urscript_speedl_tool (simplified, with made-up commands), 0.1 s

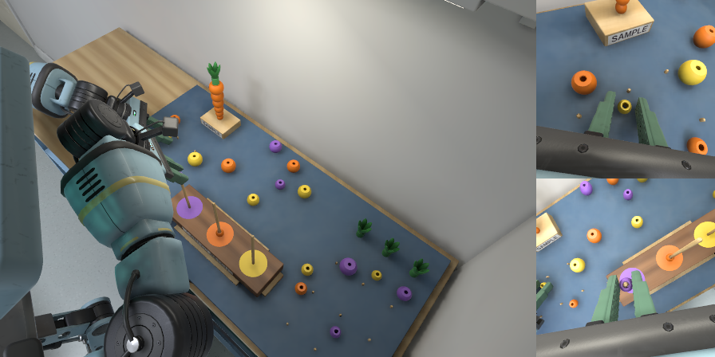R -163 592 394, 41 88 23, 49 0 -87, 17. L -253 747 622, 71 69 10, 15 -1 -99, 28. Base. Camera 774, 2 84 55, 100 -3 0

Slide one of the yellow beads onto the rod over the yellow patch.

right: speedl(in_tool([-0.094, 0.001, 0.173, 0.00, 0.00, 0.00]), a=5)
right: rq_move(218)
left: speedl(in_tool([0.000, 0.000, 0.000, 0.00, 0.00, 0.00]), a=5)
left: rq_move(190)
set_base([0.000, 0.000, 0.00])
